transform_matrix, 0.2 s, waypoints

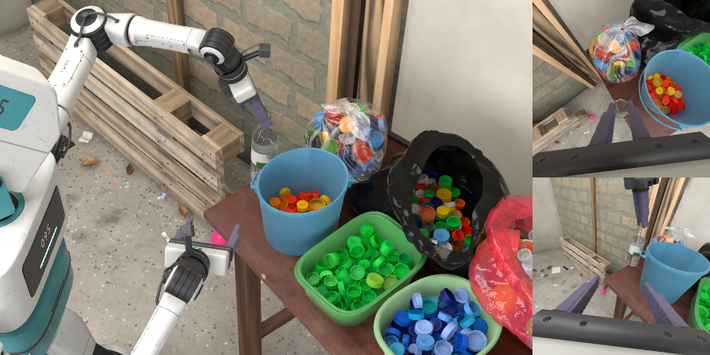R 410 241 147, 3 90 -43, 100 -4 0, 96. L 481 525 224, 36 17 -92, 42 -91 0, 26. Camera 712 -968 1654, -10 67 -74, 99 15 0
right matrix: 0.016 0.999 0.034 0.410 0.426 -0.038 0.904 0.241 0.905 0.000 -0.426 0.147; gripper: 0.096
left matrix: 0.832 0.424 0.358 0.481 0.390 -0.906 0.165 0.525 0.394 0.002 -0.919 0.224; gripper: 0.026

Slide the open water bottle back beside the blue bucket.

right matrix: 0.015 0.999 0.033 0.410 0.425 -0.037 0.905 0.241 0.905 0.000 -0.425 0.147
left matrix: 0.804 0.475 0.359 0.510 0.432 -0.880 0.197 0.539 0.409 -0.003 -0.912 0.220; gripper: 0.024
